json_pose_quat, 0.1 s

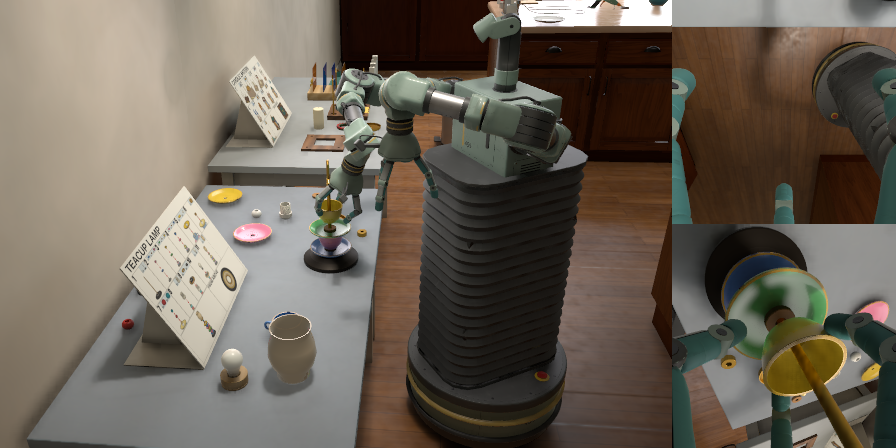R 546 -25 906, 19 -34 -92, 46 -80 39, 73, tips 0 -42 146, 41 20 146, -41 20 146. L 503 259 1071, 0 0 -100, 0 -100 0, 142, tips 0 82 147, 71 -41 147, -71 -41 147. Base. Camera 1161 1452 1704, -34 -82 -47, -92 40 -3
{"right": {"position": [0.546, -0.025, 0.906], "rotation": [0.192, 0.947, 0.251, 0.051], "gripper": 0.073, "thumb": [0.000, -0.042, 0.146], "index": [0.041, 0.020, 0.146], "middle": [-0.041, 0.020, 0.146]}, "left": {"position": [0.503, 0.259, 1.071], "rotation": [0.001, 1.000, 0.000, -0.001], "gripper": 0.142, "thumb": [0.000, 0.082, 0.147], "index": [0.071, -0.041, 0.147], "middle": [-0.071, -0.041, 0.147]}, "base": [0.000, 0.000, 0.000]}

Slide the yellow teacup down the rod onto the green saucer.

{"right": {"position": [0.545, -0.025, 0.885], "rotation": [0.192, 0.947, 0.251, 0.052], "gripper": 0.058, "index": [0.033, 0.020, 0.145], "middle": [-0.033, 0.019, 0.145]}, "left": {"rotation": [0.000, 1.000, 0.000, -0.001]}}
